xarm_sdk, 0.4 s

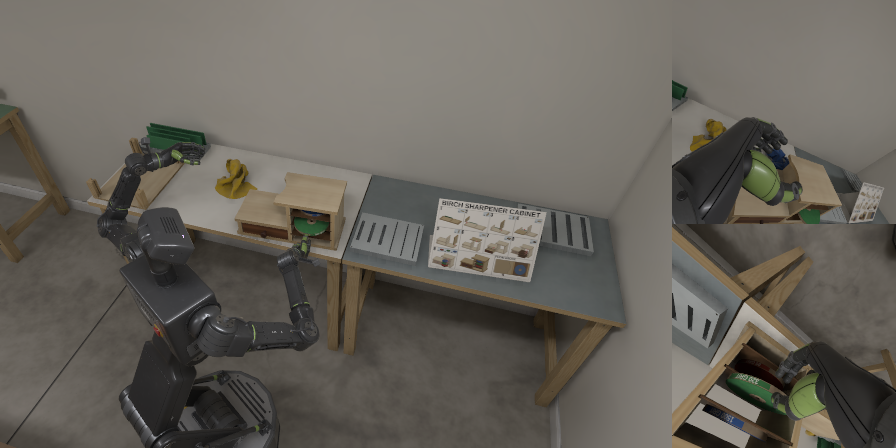R 610 52 119, 83 56 6, 5 3 -100, 21, tips 15 29 124, 24 65 125, 6 64 125, -10 40 66, -21 39 59. L 399 408 459, 67 -69 -26, -72 -69 -2, 60, tips 15 -10 124, 21 -85 126, 4 -84 126, -13 -85 122, -28 -87 109. Base. Camera -210 -949 1528, 49 50 -71, 72 -69 1
right.set_servo_cartesian([610.4, 52.5, 118.5, -86.6, -0.1, -56.2])
right.set_gripper_position(182)
right.move_thumb(15.0, 29.0, 124.2)
right.move_index(23.6, 64.7, 125.5)
right.move_middle(6.4, 64.4, 125.3)
right.move_ring(-9.7, 40.0, 66.0)
right.move_little(-21.5, 39.3, 59.4)
left.set_servo_cartesian([399.2, 408.0, 459.4, -176.7, -74.7, -49.1])
left.set_gripper_position(528)
left.move_thumb(15.2, -9.9, 124.3)
left.move_index(21.2, -84.7, 125.8)
left.move_middle(4.2, -84.4, 125.6)
left.move_ring(-12.7, -84.9, 122.0)
left.move_little(-27.7, -86.7, 108.8)
base.move(0.0, 0.0, 0.0)

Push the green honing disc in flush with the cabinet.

right.set_servo_cartesian([610.9, 54.6, 113.6, -91.7, 0.7, -56.3])
right.set_gripper_position(180)
right.move_thumb(15.2, 28.7, 124.5)
right.move_index(23.6, 64.6, 125.5)
right.move_middle(5.5, 64.4, 125.6)
right.move_ring(-9.7, 40.0, 65.9)
right.move_little(-20.9, 39.5, 58.8)
left.set_servo_cartesian([399.7, 408.6, 459.0, -176.7, -74.7, -49.1])
left.set_gripper_position(530)
left.move_thumb(15.2, -9.6, 124.3)
left.move_middle(4.3, -85.1, 125.6)
left.move_ring(-12.7, -85.1, 122.0)
left.move_little(-27.8, -86.6, 108.8)
base.move(0.1, -0.2, 0.0)
